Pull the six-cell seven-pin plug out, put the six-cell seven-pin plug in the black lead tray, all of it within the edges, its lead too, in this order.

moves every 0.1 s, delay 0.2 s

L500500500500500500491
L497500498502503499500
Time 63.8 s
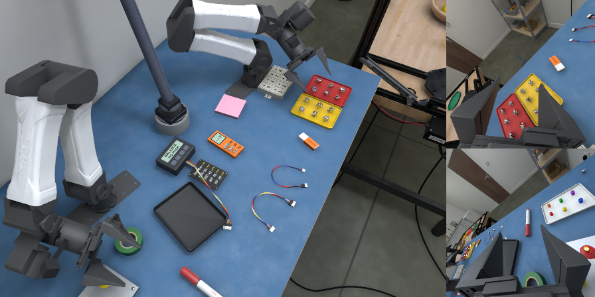C555 R457671305591536479463547420075 L567671430557547433425563480075

L492500495504507496492
L482501489509515492500
L471500482514525486492
L461498475518535480500
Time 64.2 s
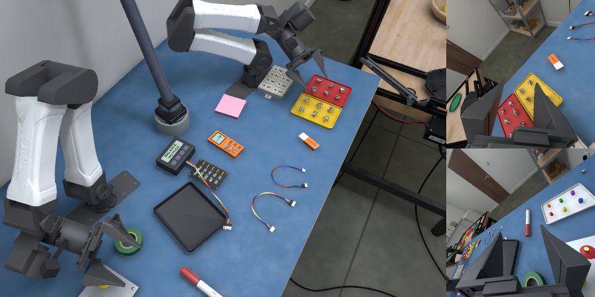C555 R457671305591536479463547420075 L566672429555548432425565485058

L454498471521542475491
L450499469521545471500
L448499469520547469492
L449498470517547467500
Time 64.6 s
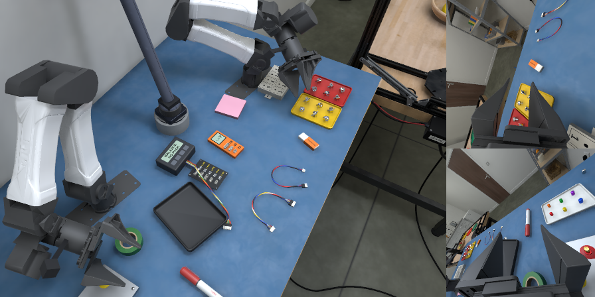C555 R457671305591536479463547420075 L552672420536553423445579528041

L450496469514547466493
L451497468511547465500
L451499468508548465500
L451500468505548465500
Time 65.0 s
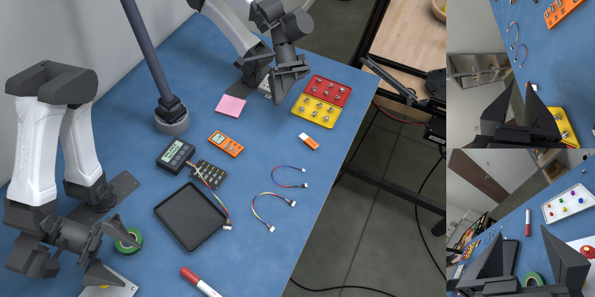C555 R457671305591536479463547420075 L533673410511560421503580560026

L450501468502549465500
L449501468499549465500
L449503468497550466500
L449507468495550466500
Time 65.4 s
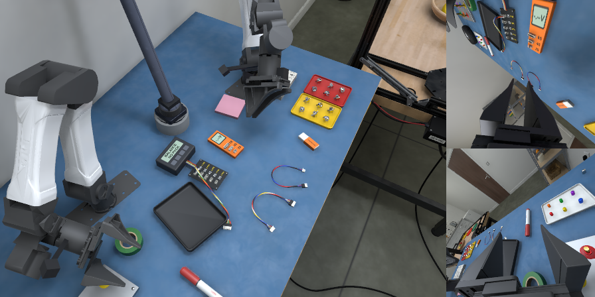C555 R457671305591536479463547420075 L516674401491565424565561545026

L448509467492550467500
L450510469490548469500
L454511471490544472500
L463511476491537478500
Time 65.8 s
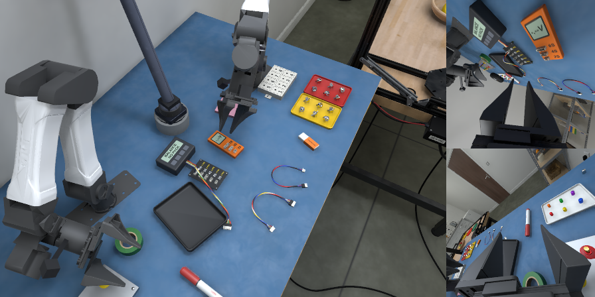C555 R457671305591536479463547420075 L499677391474568431595529493026

L472508480493527484500
L482504487495517491500
L489500491
hold
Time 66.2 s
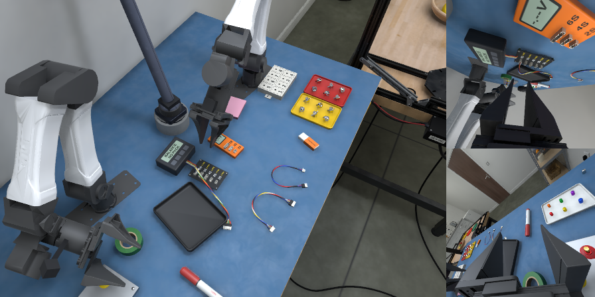C555 R457671305591536479463547420075 L488682384465570438588503453026

L495497496498502500500
hold
L496497496498502500496
L497502494
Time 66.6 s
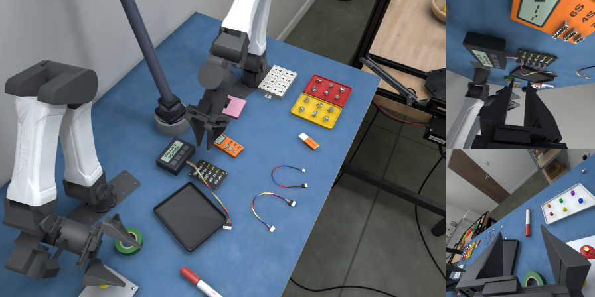C555 R457671305591536479463547420075 L487682383464570439586501450026

L496508492498501501496
L493518489498501502500
L491528487498501503500
L492532486
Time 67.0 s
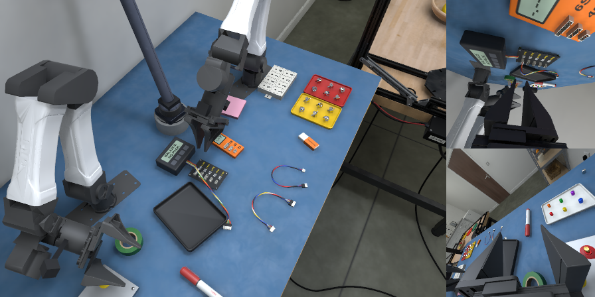C555 R457671305591536479463547420075 L486683381463569438586500449019

L492528487500500502500
L493521488
L495516491500500501497
L497511495501500501497
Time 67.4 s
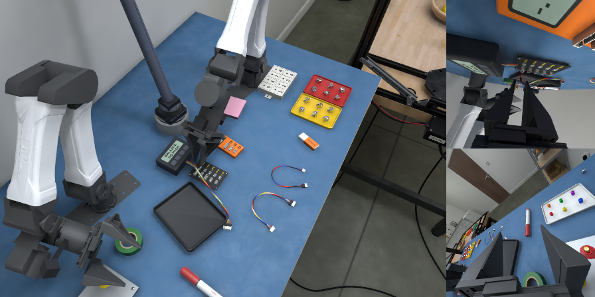C555 R457671305591536479463547420075 L483691376461566436586501449019

L498506497
hold
hold
hold
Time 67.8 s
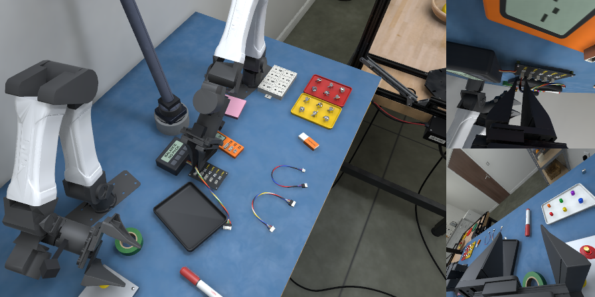C555 R457671305591536479463547420075 L482694375461567437586501449016

hold
L498500498500500501484
hold
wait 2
L497499497499500501500
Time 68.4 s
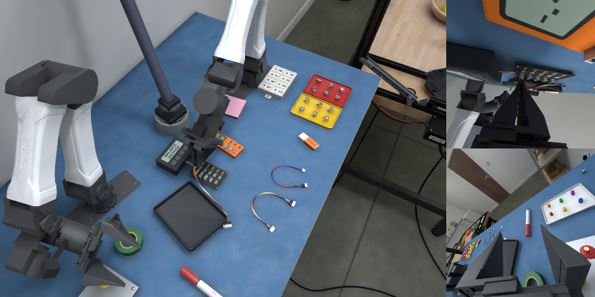C555 R457671305591536479463547420075 L482694375461567437586501449003

L496494494497500502500
L495487489495500503500
L491474481490501505500
L487459474485501507500
L484445467480501509500
L482431461476501510500
L480419455473501511500
L478409451471501512500
L477400448470502512500
L476393445468502512500
L478397449470503511500
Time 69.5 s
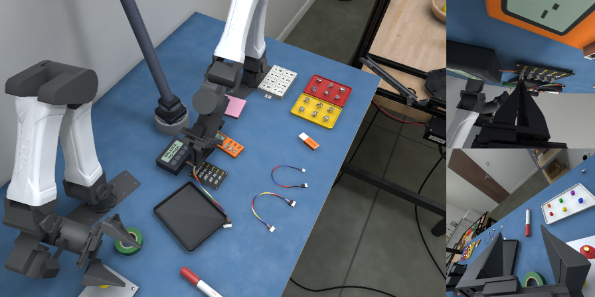C555 R457671305591536479463547420075 L482693374461567437586502449003

L488430469483504506500
L497464485498508500500
L504479492507512495500
L511485490511514493500
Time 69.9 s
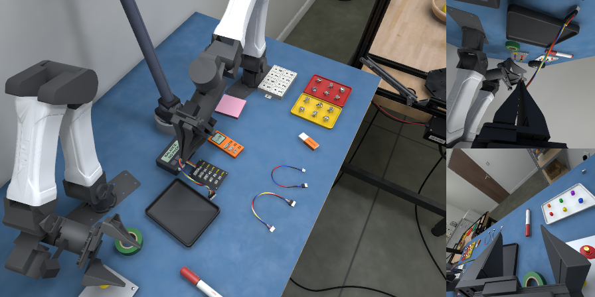C555 R457671305591536479463547420075 L476666361455546423585497448003

L514488489513515492500
L516492488513515493500
L516494489512515493500
L514497490510512495500
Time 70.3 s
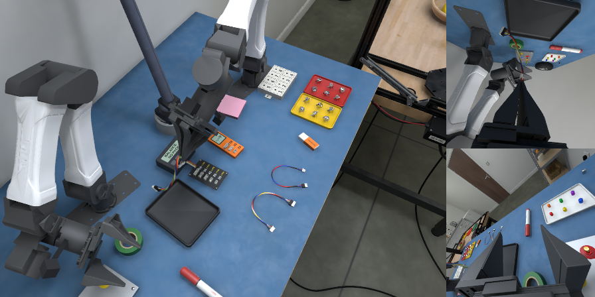C555 R457671305591536479463547420075 L478659357447555436576497435003

L510498492508509496500
hold
hold
hold
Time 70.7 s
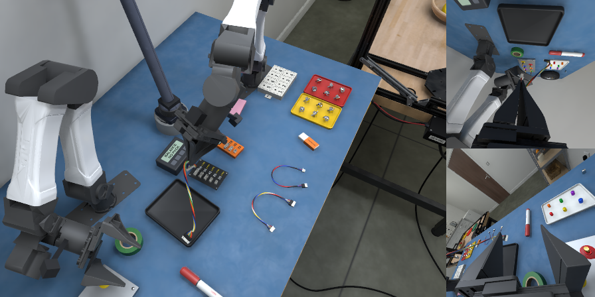C555 R457671305591536479463547420075 L483657354443566452565501424003

hold
hold
hold
hold
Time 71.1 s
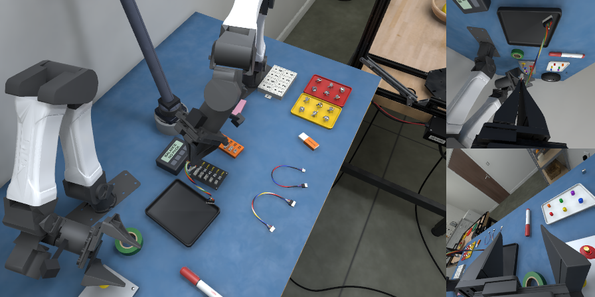C555 R457671305591536479463547420075 L483657354443568454564501423003

hold
hold
hold
hold
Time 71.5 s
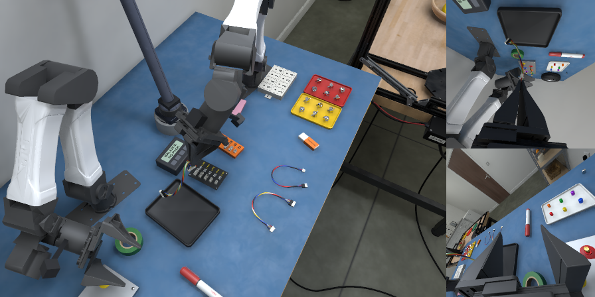C555 R457671305591536479463547420075 L483657354443568454564501423003

hold
hold
hold
hold
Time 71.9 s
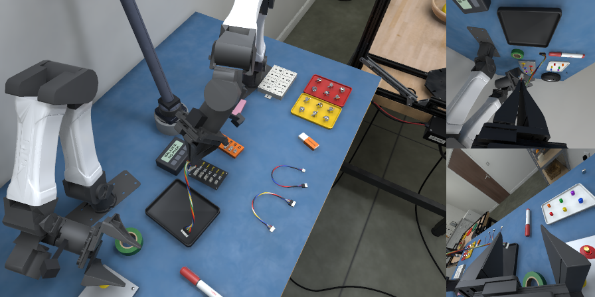C555 R457671305591536479463547420075 L483657354443568454564501423003

hold
hold
hold
hold
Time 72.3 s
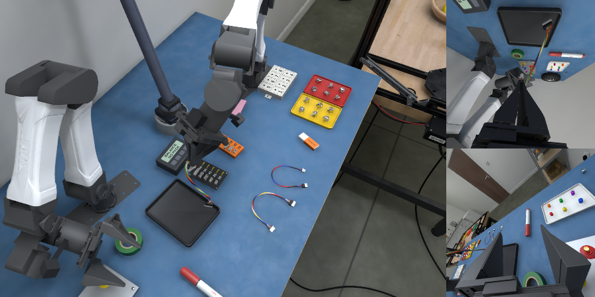C555 R457671305591536479463547420075 L483657354443568454564501423003

hold
hold
hold
hold
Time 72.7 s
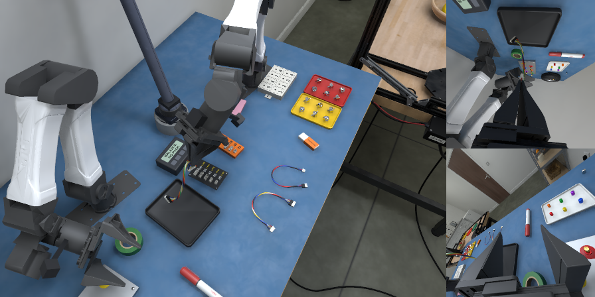C555 R457671305591536479463547420075 L483657354443568454564501423003

hold
hold
hold
hold
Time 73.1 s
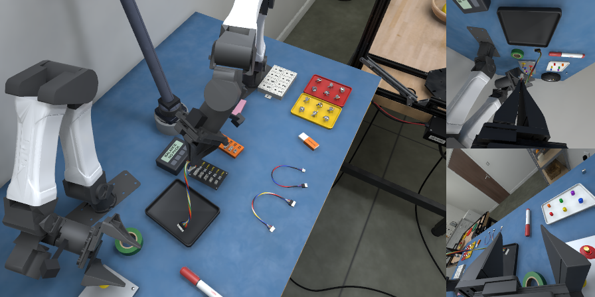C555 R457671305591536479463547420075 L483657354443568453564501423003

hold
hold
hold
hold
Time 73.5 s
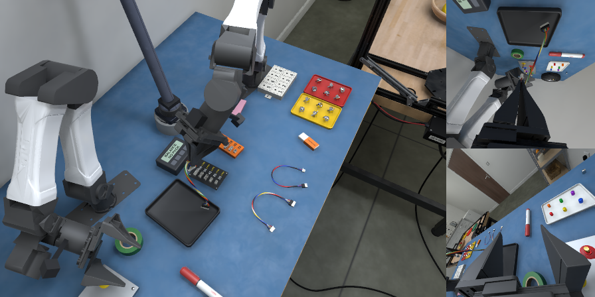C555 R457671305591536479463547420075 L483657354443568453564501423003

hold
hold
hold
hold
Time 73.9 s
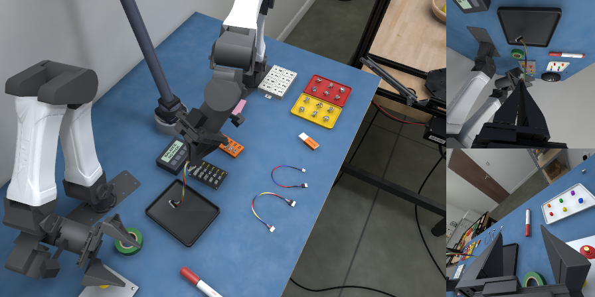C555 R457671305591536479463547420075 L483657354443568453564501423003

L501501498
hold
L501501498
hold
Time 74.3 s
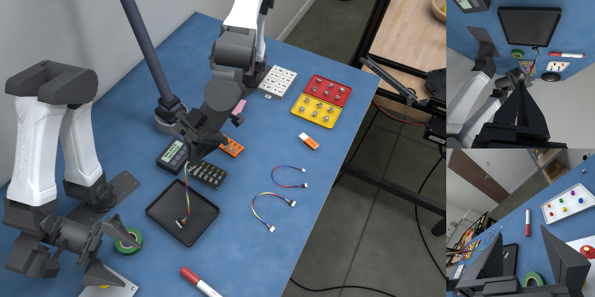C555 R457671305591536479463547420075 L483657354443568454564501423003

hold
hold
hold
hold
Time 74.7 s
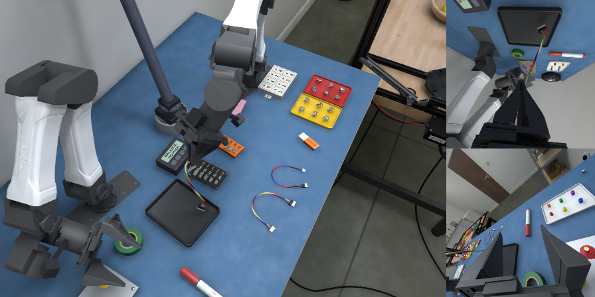C555 R457671305591536479463547420075 L483657354443568454564501423003

hold
hold
hold
hold
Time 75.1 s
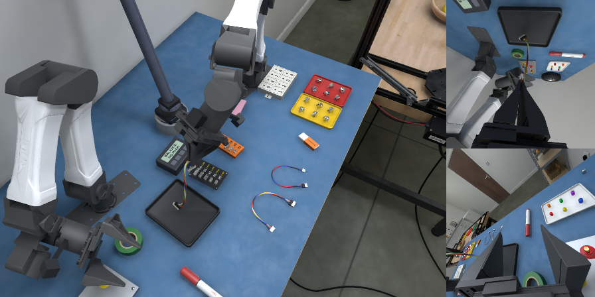C555 R457671305591536479463547420075 L483657354443568454564501423003

hold
hold
hold
hold
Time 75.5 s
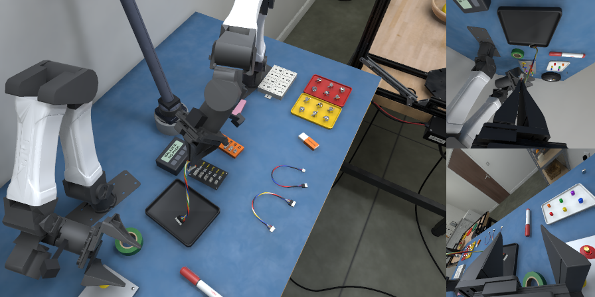C555 R457671305591536479463547420075 L483657354443568454564501423003

hold
hold
hold
hold
